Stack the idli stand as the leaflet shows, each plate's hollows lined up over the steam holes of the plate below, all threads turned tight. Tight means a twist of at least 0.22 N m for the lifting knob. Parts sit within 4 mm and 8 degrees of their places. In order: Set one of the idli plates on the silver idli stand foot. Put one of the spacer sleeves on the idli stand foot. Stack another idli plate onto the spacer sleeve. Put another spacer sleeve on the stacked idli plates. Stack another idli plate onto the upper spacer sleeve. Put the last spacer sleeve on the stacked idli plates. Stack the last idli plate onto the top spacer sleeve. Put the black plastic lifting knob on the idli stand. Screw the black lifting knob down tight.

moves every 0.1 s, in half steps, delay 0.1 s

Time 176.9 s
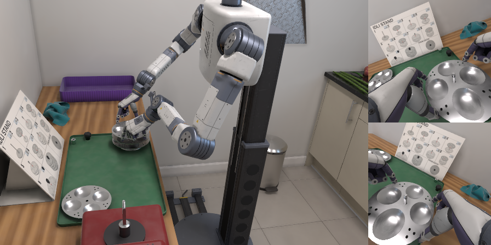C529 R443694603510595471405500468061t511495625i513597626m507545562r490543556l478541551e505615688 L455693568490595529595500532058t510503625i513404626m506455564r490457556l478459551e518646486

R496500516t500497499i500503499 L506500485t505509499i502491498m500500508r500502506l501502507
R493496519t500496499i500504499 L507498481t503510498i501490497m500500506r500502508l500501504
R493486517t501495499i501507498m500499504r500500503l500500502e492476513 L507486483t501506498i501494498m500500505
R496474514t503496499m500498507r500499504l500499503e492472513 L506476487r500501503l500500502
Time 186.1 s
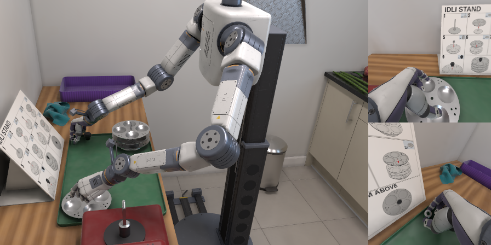C529 R384709580474594478435500576006t515531624i515561625m506544572r490540564l479539558e479640617 L425698481469582548584500554054t515500624i515406625m506456575r490459566l479461560e530622444

Rm500500497r500500497l501501498
Rm500500497r500500497l501501498
Rm500500497r500500497l500500498
R500494500
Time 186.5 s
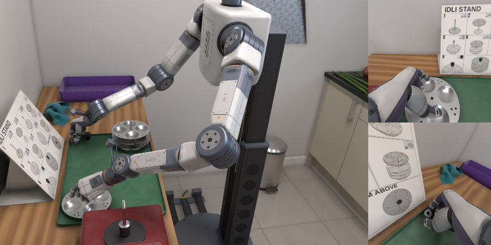C529 R384709580474594478435500576006t515532624i516561625m506544569r490540561l479540555e479640617 L425698481469582548584500554054t515500624i515406625m506456575r490459566l479461560e530622444

R500480500m500500497r500501497l500500498
R514464502e508506529
R536452503500498500500m500500497l500501498
R562450507500496500500
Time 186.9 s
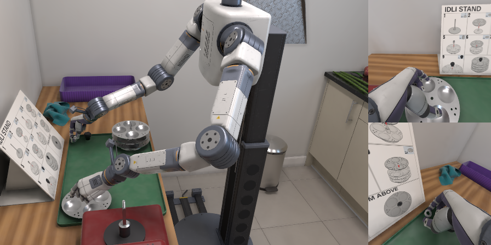C529 R385705580473594478435499576006t515532624i516561625m507544565r491541558l479540553e480641619 L425698481469582548584500554054t515500624i515406625m506456575r490459566l479461560e530622444

R581452510500496500500m500501498r499501499
R595456512500494500500
R599458511500494500500e561518564
R599460511500494500500r500502499l500501499e558512559
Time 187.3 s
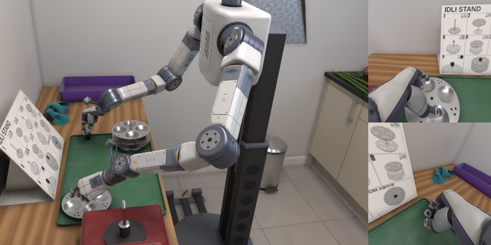C529 R401695582474594477433499574006t515532624i516561625m507545563r490541557l478541552e491646631 L425698481469582548584500554054t515500624i515406625m506456575r490459566l479461560e530622444

R599460511500494498500e557508553
R601458511500494498500e557506549
R601458511500494500500e556502547
R601460511500494500500e554500544
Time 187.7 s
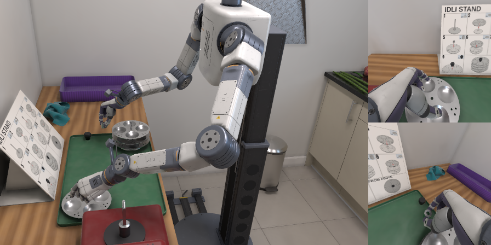C529 R421686584475594476430499571007t515532624i516561625m507545563r490543556l478542551e503648643 L425698481469582548584500554054t515500624i515406625m506456575r490459566l479461560e530622444

R598460511500494500500e551498540
R588464509500494498500e543496535
R574470507e536496528
R552486506500498500500
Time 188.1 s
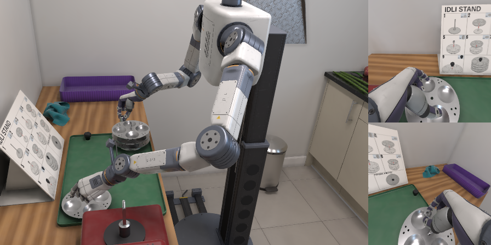C529 R442677586476594475427499568007t515532624i516561625m507545563r490543556l478542551e514648651 L425698481469582548584500554054t515500624i515406625m506456575r490459566l479461560e530622444

R528506502500498500500
R512516502
hold
hold
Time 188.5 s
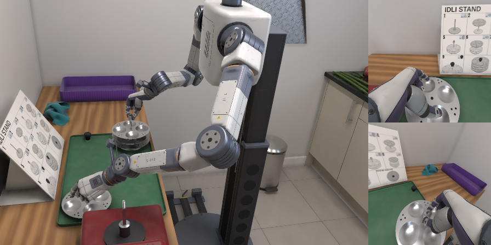C529 R449677586477594475426500567007t515532624i516561625m507545563r490543556l478542551e519647654 L425698481469582548584500554054t515500624i515406625m506456575r490459566l479461560e530622444

R500500500
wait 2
R500502500
R500506498498500498500
R500510498497500495500
R500512500498500498500
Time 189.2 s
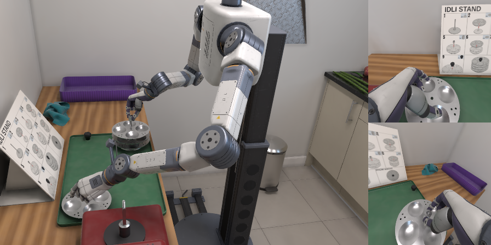C529 R450678586477594474426500567007t515532624i516561625m507545563r490543556l478542551e519647654 L425698481469582548584500554054t515500624i515406625m506456575r490459566l479461560e530622444

R500512500
R500510500
R500508500
hold
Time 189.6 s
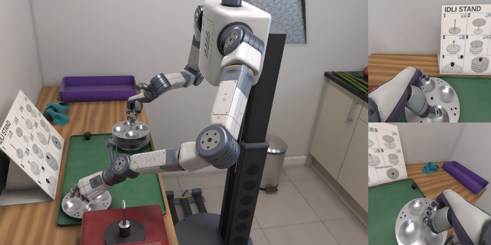C529 R449680586478594474426501567007t515532624i516561625m507545563r490543556l478542551e519647654 L425698481469582548584500554054t515500624i515406625m506456575r490459566l479461560e530622444

hold
hold
R500510500
R502522500
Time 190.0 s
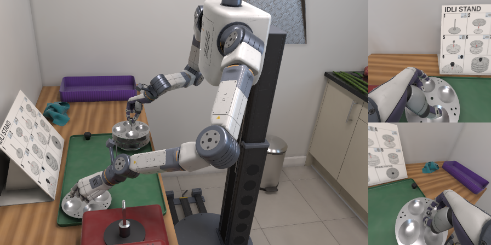C529 R449681586478594474426501567007t515532624i516561625m507545563r490543556l478542551e520647654 L425698481469582548584500554054t515500624i515406625m506456575r490459566l479461560e530622444

R502530498
R500530500
R500524500
R500518500
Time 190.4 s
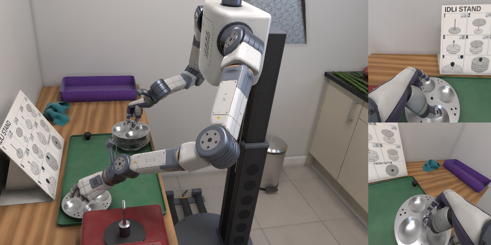C529 R450687586478594474426501567007t515532624i516561625m507545563r490543556l478542551e521647654 L425698481469582548584500554054t515500624i515406625m506456575r490459566l479461560e530622444

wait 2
R500500500
hold
Rt501510497i501491497
Rt500504499i500497499
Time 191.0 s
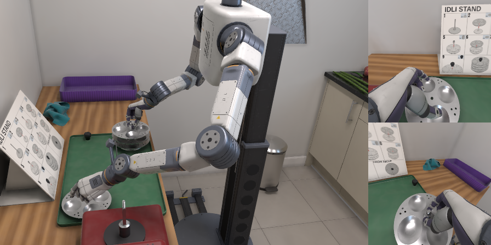C529 R450688586478594474426501567007t515532624i516561625m507545563r490543556l478542551e522647654 L425698481469582548584500554054t515500624i515406625m506456575r490459566l479461560e530622444

Rt500499500i500501500
Rt500497500i500503500
Rt500495500i500504500
Rt500490500i500509500m500499505r500498504l501498503
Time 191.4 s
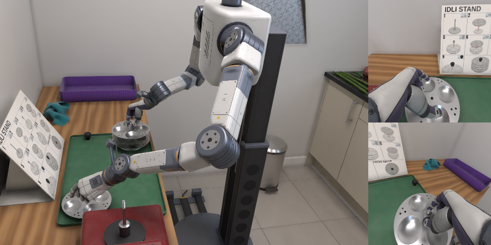C529 R450688586478594474426501567009t515530624i515564625m507545563r490543556l478542551e522647654 L425698481469582548584500554054t515500624i515406625m506456575r490459566l479461560e530622444

Rt500492500m500499504l501497504
Rm500500506r500498507l500498504
Rm500500506r500500504
Rm500500506r500500503l500500502
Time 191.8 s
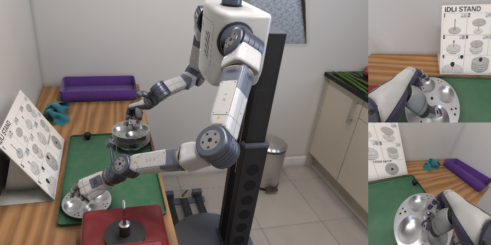C529 R450688586478594474426501567022t515522624i515572625m507544567r490541560l479540554e522647654 L425698481469582548584500554054t515500624i515406625m506456575r490459566l479461560e530622444

Rm500499505r500500502
Rr500500502l500500502
Rr500500502
Rr500500502l500500502
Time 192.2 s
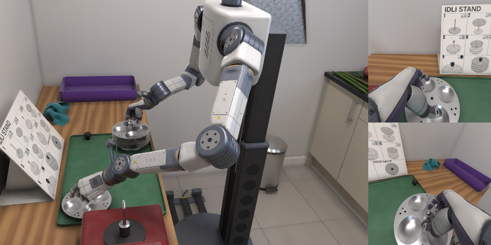C529 R450688586478594474426501567022t515521624i515573625m507543574r490541564l478540557e522647654 L425698481469582548584500554054t515500624i515406625m506456575r490459566l479461560e530622444

hold
R502500502t501493500i500507500r500499501 L500502500
R505496505t501481500i500519500l501500501 L500514500
R508492511t501474501i500526500e500492516 L500530500
R514486516500498500500t500479500 L500542500
R514482516500496500500t500485499i500513499 L500544502
